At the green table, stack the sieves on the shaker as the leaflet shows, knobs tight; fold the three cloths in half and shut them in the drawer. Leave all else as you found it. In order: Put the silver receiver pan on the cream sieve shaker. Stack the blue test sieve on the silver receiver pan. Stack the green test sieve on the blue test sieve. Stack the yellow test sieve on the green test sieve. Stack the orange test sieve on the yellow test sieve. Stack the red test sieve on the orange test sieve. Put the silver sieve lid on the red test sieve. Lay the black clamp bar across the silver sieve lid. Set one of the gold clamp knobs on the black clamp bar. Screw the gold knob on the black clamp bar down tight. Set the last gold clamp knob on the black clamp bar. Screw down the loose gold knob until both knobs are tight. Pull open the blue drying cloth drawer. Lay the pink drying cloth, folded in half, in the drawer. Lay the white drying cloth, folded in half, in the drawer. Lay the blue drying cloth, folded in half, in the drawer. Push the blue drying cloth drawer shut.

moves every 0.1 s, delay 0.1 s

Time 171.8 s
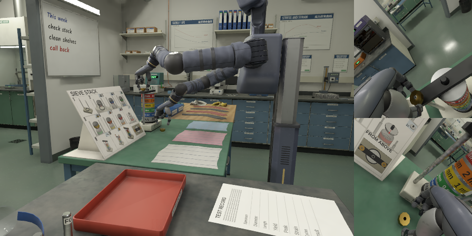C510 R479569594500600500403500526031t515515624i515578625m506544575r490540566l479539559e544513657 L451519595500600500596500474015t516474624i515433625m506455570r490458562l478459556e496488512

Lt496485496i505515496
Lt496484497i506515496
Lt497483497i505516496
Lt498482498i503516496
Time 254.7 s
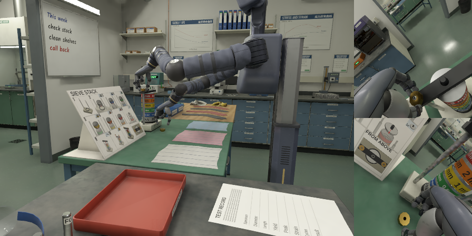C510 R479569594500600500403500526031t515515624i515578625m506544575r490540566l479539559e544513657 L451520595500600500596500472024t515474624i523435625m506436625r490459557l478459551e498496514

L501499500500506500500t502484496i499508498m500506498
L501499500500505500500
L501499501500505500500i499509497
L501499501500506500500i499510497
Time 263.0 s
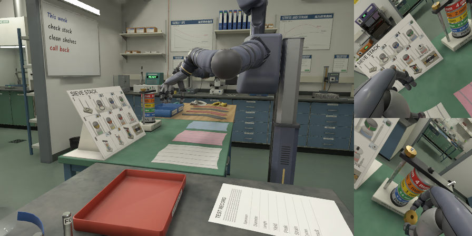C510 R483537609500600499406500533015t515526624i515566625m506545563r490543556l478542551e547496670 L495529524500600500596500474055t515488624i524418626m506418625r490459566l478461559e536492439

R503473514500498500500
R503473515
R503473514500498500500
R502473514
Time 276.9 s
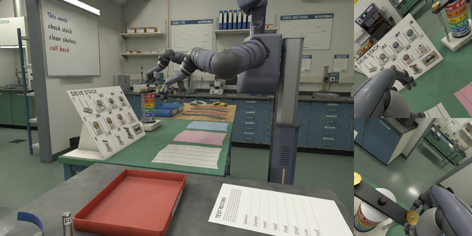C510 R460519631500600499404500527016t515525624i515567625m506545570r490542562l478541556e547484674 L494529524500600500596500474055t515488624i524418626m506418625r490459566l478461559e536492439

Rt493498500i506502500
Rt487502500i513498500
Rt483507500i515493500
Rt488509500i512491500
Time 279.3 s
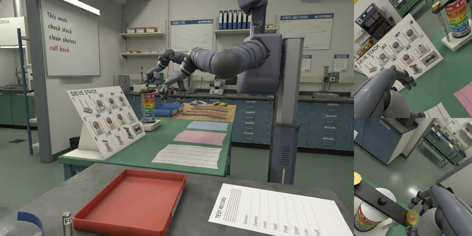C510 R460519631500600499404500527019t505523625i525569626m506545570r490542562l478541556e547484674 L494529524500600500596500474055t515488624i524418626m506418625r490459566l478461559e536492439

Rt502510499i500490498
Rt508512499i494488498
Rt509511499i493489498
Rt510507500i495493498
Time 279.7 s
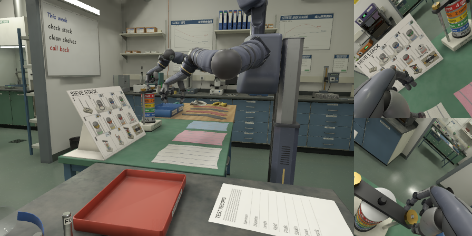C510 R460519631500600499404500527005t498532624i531558625m506545570r490542562l478541556e547484674 L495529524500600500596500474055t515488624i524418626m506418625r490459566l478461559e536492439

Rt510507499i495494497
Rt511507499i494495497
Rt512507498i493495497
Rt513508498i493494497
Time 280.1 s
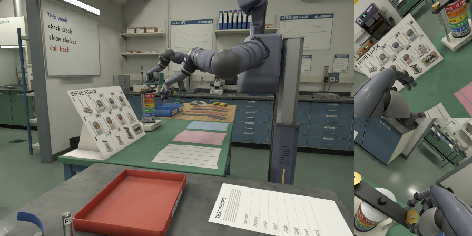C510 R460519631500600499404500527008t501530624i528560625m506545570r490542562l478541556e547484674 L495529524500600500596500474055t515488624i524418626m506418625r490459566l478461559e536492439

Rt512509497i493493497
Rt512511497i494492497
Rt510512497i495491497
Rt508512497
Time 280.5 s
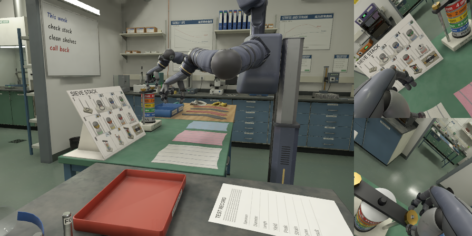C510 R460519631500600499404500527014t510525624i519565625m506545570r490542562l478541556e547484674 L494529524500600500596500474055t515488624i524418626m506418625r490459566l478461559e536492439

Rt503499499i498503500
Rt501496499i499505500
Rt498496500i501505500
Rt492499500i507502500
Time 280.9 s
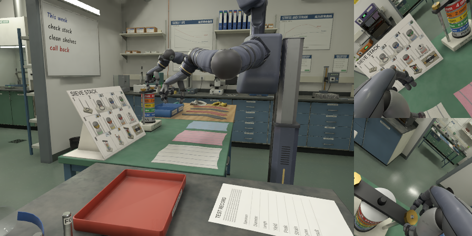C510 R460519631500600499404500527018t515524624i515569625m506545570r490542562l478541556e547484674 L494529524500600500596500474055t515488624i524418626m506418625r490459566l478461559e536492439

Rt486503500i514497500
Rt484508500i516492500
Rt489509500i510491500
Rt498510500i502491499
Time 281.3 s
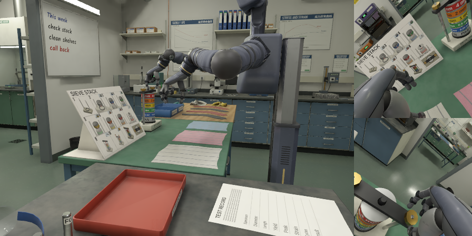C510 R460519631500600499404500527016t501525624i529568625m506545570r490542562l478541556e547484674 L494529524500600500596500474055t515488624i524418626m506418625r490459566l478461559e536492439

Rt506511499i495489498
Rt509511499i493489497
Rt510507500i495493498
Rt510507500i495494498
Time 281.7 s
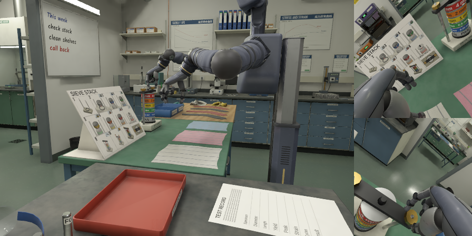C510 R460519631500600499404500527004t498532624i530559625m506545570r490542562l478541556e547484674 L495529524500600500596500474055t515488624i524418626m506418625r490459566l478461559e536492439

Rt511506499i495494497
Rt512507498i494494497
Rt512507498i493494497
Rt513508497i493493497
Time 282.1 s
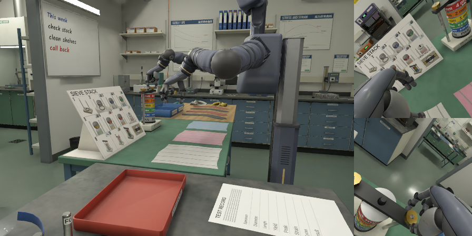C510 R460519631500600499404500527008t502530624i527561625m506545570r490542562l478541556e547484674 L495529524500600500596500474055t515488624i524418626m506418625r490459566l478461559e536492439

Rt513510497i493492497
Ri494491497
Rt510512497
Rt504499500i497501500
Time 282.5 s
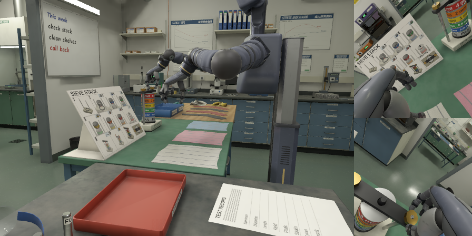C510 R460519631500600499404500527014t511526624i518566625m506545570r490542562l478541556e547484674 L494529524500600500596500474055t515488624i524418626m506418625r490459566l478461559e536492439

Rt502496500i499504500
Rt500496500i500504500
Rt496497500i505502500
Rt488501500i511499500
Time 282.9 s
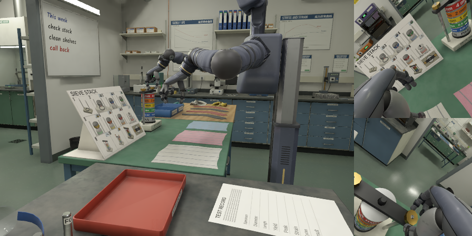C510 R460519631500600499404500527019t514523624i515570625m506545570r490542562l478541556e547484674 L495529524500600500596500474055t515488624i524418626m506418625r490459566l478461559e536492439

Rt484506500i515494500
Rt485509500i513492500
Rt494510500i506491500
Rt503511499i498490498
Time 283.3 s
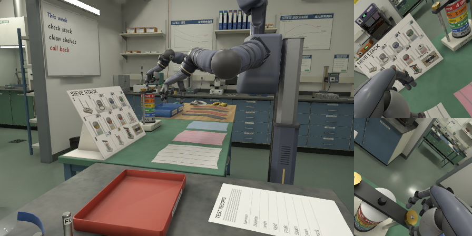C510 R460519631500600499404500527014t498526625i531565626m506545570r490542562l478541556e547484674 L495529524500600500596500474055t515488624i524418626m506418625r490459566l478461559e536492439

Rt509512499i493489497
Rt511508500
R500500500i495494498
Rt511507499i495494498
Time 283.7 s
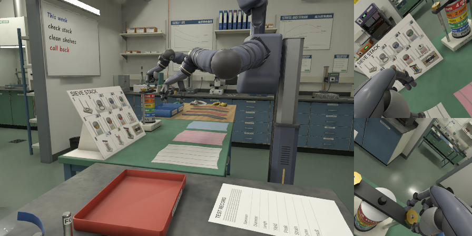C510 R460519631500600499404500527005t498532624i529559625m506545570r490542562l478541556e547484674 L495529524500600500596500474055t515488624i524418626m506418625r490459566l478461559e536492439

Rt511507498i494494497
Rt512507498i493494497
Rt513508497i493494497
Rt512509497i493493497
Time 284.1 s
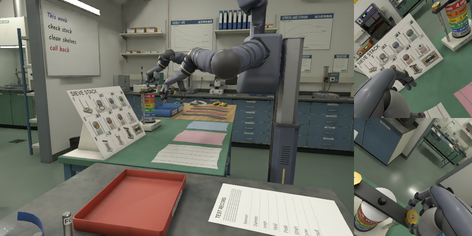C510 R460519631500600499404500527010t503528624i525562625m506545570r490542562l478541556e548484674 L495529524500600500596500474055t515488624i524418626m506418625r490459566l478461559e536492439

Rt511511497i494491497
Rt510512497i496490497
Rt504500500i496501500
Rt502497500i498503500
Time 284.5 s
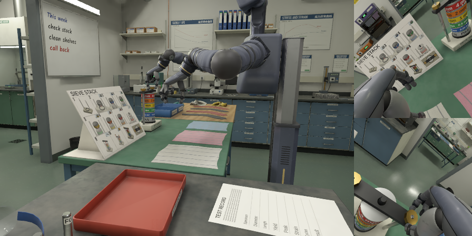C510 R460520631500600499404500527015t513526624i517566625m506545570r490542562l478541556e548484674 L494529524500600500596500474055t515488624i524418626m506418625r490459566l478461559e536492439

Rt500496500i499505500
R500500500t498497500i503503500
Rt491499500i509500500
Rt485504500i514496500
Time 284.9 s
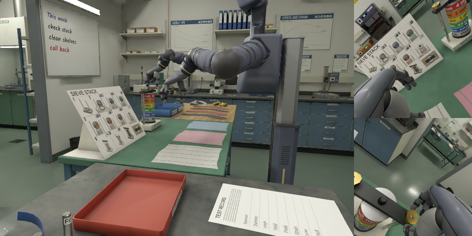C510 R460519631500600499404500527020t514522624i516571625m506545570r490542562l478541556e547484674 L495529524500600500596500474055t515488624i524418626m506418625r490459566l478461559e536492439

Rt484508500i515492500
Rt491509499i509492499
Rt500510499i501491499
Rt507511499i494489498
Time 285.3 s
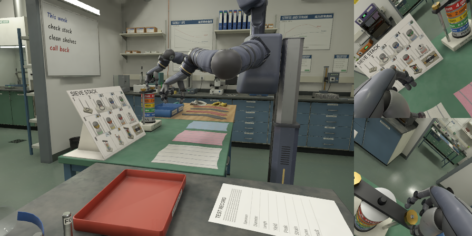C510 R460520631500600499404500527011t497528624i533564625m506545570r490542562l478541556e547484674 L495529524500600500596500474055t515488624i524418626m506418625r490459566l478461559e536492439

Rt509511499i493489497
Rt510507500i495493498
Ri495493498
Rt511506499i494494497
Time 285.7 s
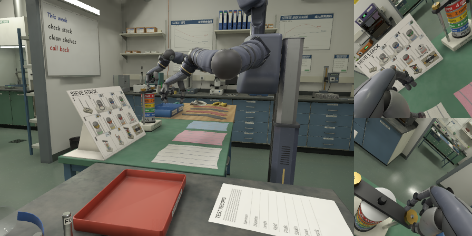C510 R460520631500600499404500527005t499532624i529559625m506545570r490542562l478541556e548484674 L495529524500600500596500474055t515488624i524418626m506418625r490459566l478461559e536492439

Rt512507498i494494497
Rt513507498i493494497
Rt513508498i493493497
Rt513510497i493492497
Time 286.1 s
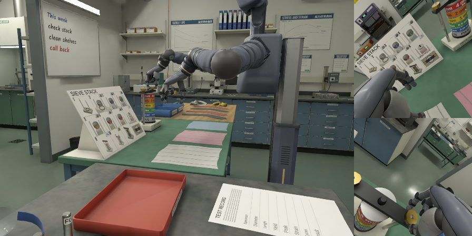C510 R460520631500600499404500527011t504528624i525563625m506545570r490542562l478541556e548484674 L494529524500600500596500474055t515488624i524418626m506418625r490459566l478461559e536492439

Rt511511497i494490497
Rt509512497
Rt503499500i497502500
Rt501496500i499504500
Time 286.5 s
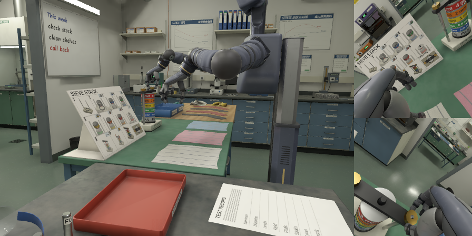C510 R460520631500600499404500527015t513526624i515567625m506545570r490542562l478541556e548484674 L494529524500600500596500474055t515488624i524418626m506418625r490459566l478461559e536492439

Ri501504500
Rt494498500i506502500
Rt487502500i512498500
Rt484507500i516493500
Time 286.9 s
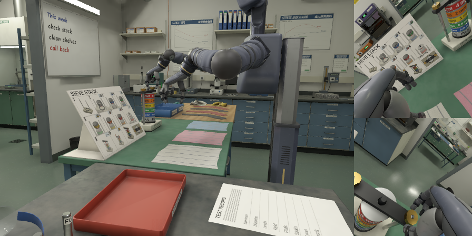C510 R460520631500600499404500527021t513522624i517571626m506545570r490542562l478541556e547484674 L495529524500600500596500474055t515488624i524418626m506418625r490459566l478461559e536492439

Rt487509499i512491499
Rt496509499i504491499
Rt504510499i496490498
Rt509511499i493489497
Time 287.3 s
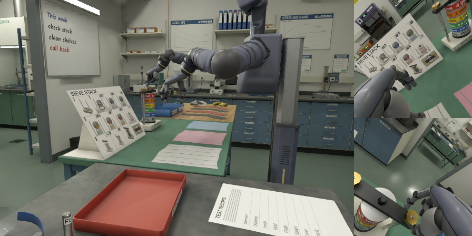C510 R460520631500600499404500527008t497530624i532562625m506545570r490542562l478541556e547484674 L495529524500600500596500474055t515488624i524418626m506418625r490459566l478461559e536492439

Rt511508500i495492498
Ri495493498
Rt511507500i495494498
Rt511507498i494494497
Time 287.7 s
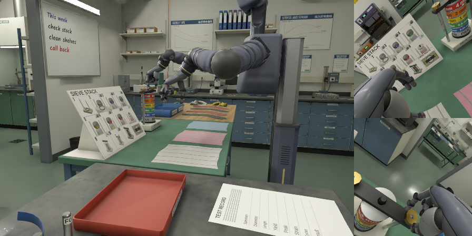C510 R460519631500600499404500527006t500531624i529559625m506545570r490542562l478541556e548484674 L495529524500600500596500474055t515488624i524418626m506418625r490459566l478461559e536492439

Rt512508498i493494497
Rt513508498i493493497
Rt512510497i493492497
Rt511511497i494491497
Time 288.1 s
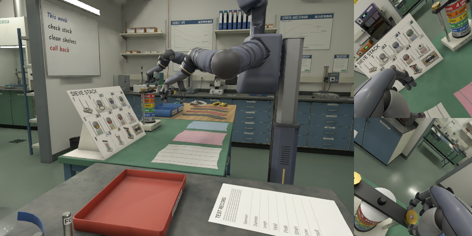C510 R460520631500600499404500527012t506527624i523564625m506545570r490542562l478541556e548484674 L494529524500600500596500474055t515488624i524418626m506418625r490459566l478461559e536492439

Rt510512497
Rt504500500i497501500
Rt502497499i499504500
Rt501496499i500505500
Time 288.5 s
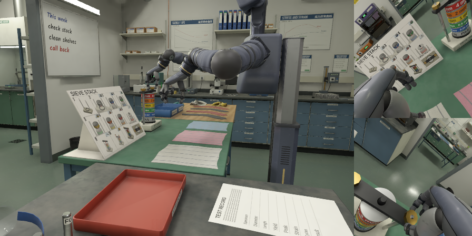C510 R460520631500600499404500527015t514525624i516566625m506545570r490542562l478541556e548484674 L494529524500600500596500474055t515488624i524418626m506418625r490459566l478461559e536492439

Rt497497500i503503500
Rt490500500i510500500
R500500500t484505500i514495500
Rt484508500i514492500
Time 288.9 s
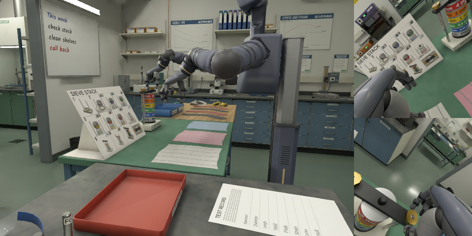C510 R460520631500600499404500527021t510522624i519571626m506545570r490542562l478541556e547484674 L494529524500600500596500474055t515488624i524418626m506418625r490459566l478461559e536492439

Rt492509500i507491499
Rt502510500i500490499
Rt508512499i494489497
Rt509511499i493490497
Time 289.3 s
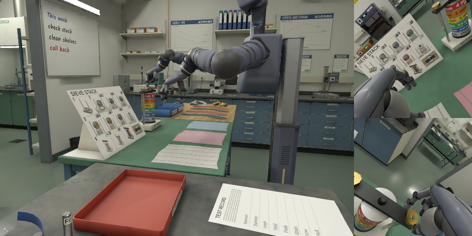C510 R460520631500600499404500527006t497531624i532560625m506545570r490542562l478541556e547484674 L495529524500600500596500474055t515488624i524418626m506418625r490459566l478461559e536492439

Rt510507500i495493498
Rt511506500i495494498
Rt512506499i495494497
Rt512507498i493494497
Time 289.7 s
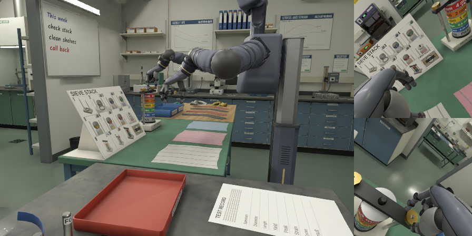C510 R460520631500600499404500527006t500531624i529560625m506545570r490542562l478541556e547484674 L495529524500600500596500474055t515488624i524418626m506418625r490459566l478461559e536492439

Rt513508498i493493497
Rt513509497i493493497
Rt512510497i494491497
Rt510511497i494490497
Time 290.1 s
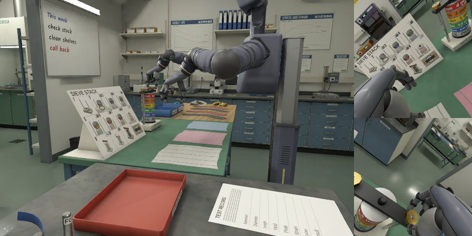C510 R460520631500600499404500527013t507527624i522564626m506545570r490542562l478541556e547484674 L494529524500600500596500474055t515488624i524418626m506418625r490459566l478461559e536492439

Rt508512497
Rt502498500i497503500
Rt500496500i499505500
Rt498496500i502504500
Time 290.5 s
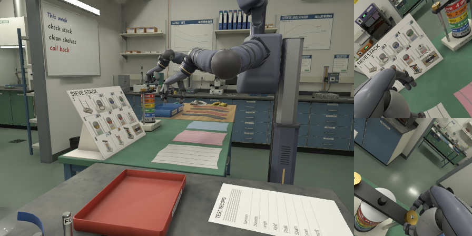C510 R460520631500600499404500527016t515525624i515567626m506545570r490542562l478541556e547484674 L494529524500600500596500474055t515488624i524418626m506418625r490459566l478461559e536492439

Rt492498500i508501500
Rt486503500i514497500
Rt483508500i515493500
Rt489509499i510492499
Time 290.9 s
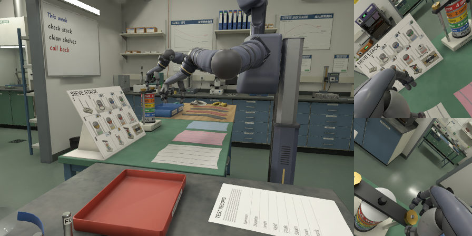C510 R460520631500600499404500527020t507522625i523570626m506545570r490542562l478541556e547484674 L495529524500600500596500474055t515488624i524418626m506418625r490459566l478461559e536492439

Rt498510499i502491499
Rt506511499i496489498
Rt509512499i493488497
Rt510508500i495493498
